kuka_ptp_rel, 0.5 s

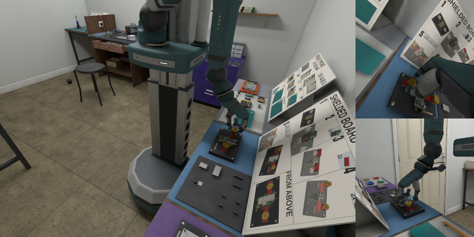R joints -77 48 130 -36 0, 144 435 49, 1 1 -100, 22 98 1, 13, tips 16 28 124, 15 68 125, 7 45 69. Torso joints 768. Base. Camera 742 462 483, -73 -35 -58, -46 89 4

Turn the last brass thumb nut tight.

GRIP(3.9)
SET_thumb({thumb_x -17.0, thumb_y 9.8, thumb_z -0.3})
SET_index({index_x 16.6, index_y -8.7, index_z -0.3})
